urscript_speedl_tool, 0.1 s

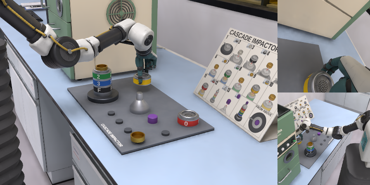R 17 507 1361, 0 100 0, 19 0 98, 64, tips 15 7 124, 24 86 125, 6 86 125, -10 40 59, -21 40 54. Base. Camera 581, 0 39 92, 100 0 0

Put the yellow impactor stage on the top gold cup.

speedl(in_tool([0.099, -0.067, -0.191, 0.00, 0.00, 0.00]), a=5)
rq_move(124)
set_thumb([0.000, 0.000, 0.000])
set_index([0.000, 0.000, 0.000])
set_middle([0.000, 0.000, 0.000])
set_ring([0.000, 0.000, 0.000])
set_little([0.000, 0.000, 0.000])
set_base([0.000, 0.000, 0.00])
